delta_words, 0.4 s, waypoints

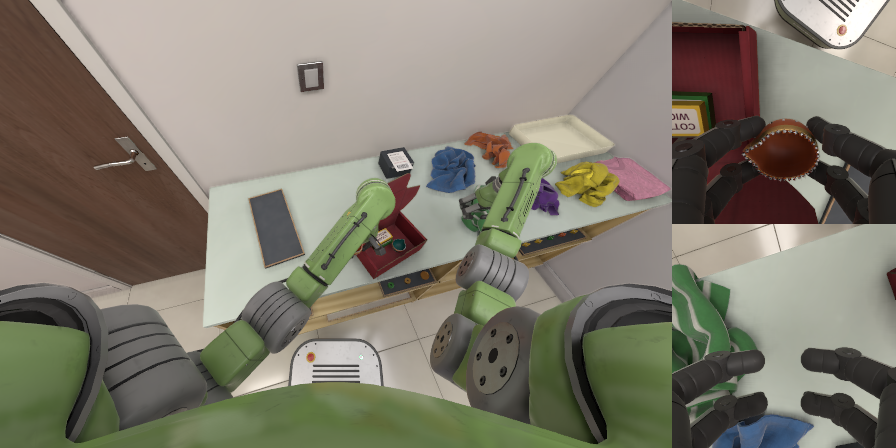R 465 623 436, 0 100 10, -100 0 0, 24, tips 18 -21 131, 18 20 130, -18 20 130, -18 -21 131. L 58 635 319, -10 99 4, -85 -7 -52, 31, tips 19 25 146, 18 -22 146, -18 -23 146, -18 25 146. Base. Head 0 57. Camera 766, 0 84 54, 100 0 0

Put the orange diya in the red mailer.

R near 1 tipaway 0 open 1t500500500i500499500m500499500r500500500 L right 107 down 9 away 24 tipaway 7 tipright 1 close 14t500491497i500513496m500513496r500488497 B500500500 E500500
